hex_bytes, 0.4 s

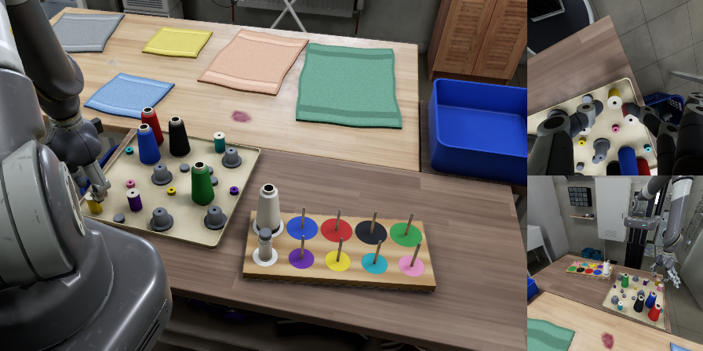R -381 717 736, -3 100 3, -75 -4 66, 40, tips 0 -33 176, 30 120 161, 0 30 178, -30 125 157. Base. Camera 1620, 0 68 73, 100 0 0

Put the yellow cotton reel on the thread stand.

7FF7F493A800800800CA48008377FF80080E7FB8007CD7FF800800800800800800
